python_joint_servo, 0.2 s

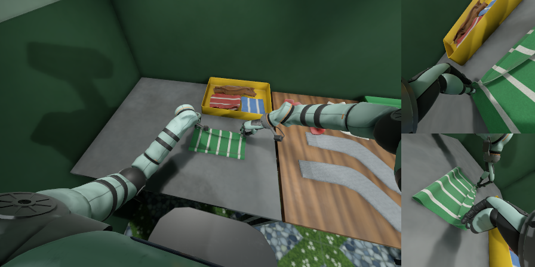R joints 89 34 -118 63 -17 37 78, 548 -76 814, 1 6 -100, 11 99 6, 0, tips 11 48 96, 17 38 101, 4 35 96. L joints 30 13 -16 88 29 -87 52, 560 162 800, 0 0 -100, -100 -3 0, 0, tips 13 -37 105, 17 -44 106, 3 -38 105. Torso joints 265. Base. Head 14 49. Camera 122 19 1382, 56 16 -81, 25 -97 -3
right.servo_j([1.545, 0.597, -2.053, 1.103, -0.299, 0.650, 1.357])
right.gripper.move(0.000)
right.move_thumb(0.011, 0.048, 0.096)
right.move_index(0.017, 0.038, 0.101)
right.move_middle(0.004, 0.035, 0.096)
left.servo_j([0.529, 0.222, -0.277, 1.535, 0.503, -1.517, 0.906])
left.gripper.move(0.000)
left.move_thumb(0.013, -0.037, 0.105)
left.move_index(0.017, -0.044, 0.106)
left.move_middle(0.003, -0.038, 0.105)
torso.move(0.265)
base.move(0.000, 0.000, 0.000)
head.move(0.250, 0.848)

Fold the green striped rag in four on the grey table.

right.servo_j([1.521, 0.581, -2.047, 1.073, -0.300, 0.653, 1.344])
right.gripper.move(0.019)
right.move_thumb(0.007, 0.020, 0.104)
right.move_index(0.017, 0.053, 0.105)
right.move_middle(0.003, 0.051, 0.105)
left.servo_j([0.529, 0.223, -0.277, 1.535, 0.502, -1.518, 0.905])
left.move_thumb(0.014, -0.057, 0.097)
left.move_index(0.016, -0.028, 0.099)
left.move_middle(0.004, -0.033, 0.102)
head.move(0.248, 0.848)
